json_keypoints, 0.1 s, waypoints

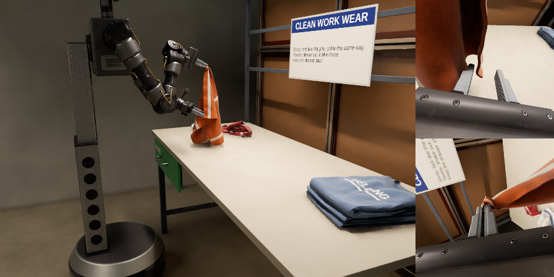R 530 -155 1282, 91 -1 -41, -41 0 -91, 3. L 498 -191 1021, 80 -43 -41, -48 -88 -1, 40. Base. Camera -133 -1889 1340, 35 90 -24, 93 -36 -1
{"right": {"points": [420.3, -154.2, 1331.4, 534.2, -154.8, 1292.0, 524.8, -154.8, 1271.3]}, "left": {"points": [401.9, -139.5, 1069.5, 484.2, -217.6, 1020.5, 512.7, -165.1, 1020.9]}, "base": [0.0, 0.0, 0.000]}

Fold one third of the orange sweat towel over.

{"right": {"points": [420.1, -152.1, 1331.1, 533.5, -153.3, 1290.7, 525.3, -153.4, 1272.5]}, "left": {"points": [414.1, -144.4, 1066.7, 496.1, -223.0, 1017.8, 524.8, -170.7, 1018.1]}, "base": [-0.2, 0.0, 0.000]}
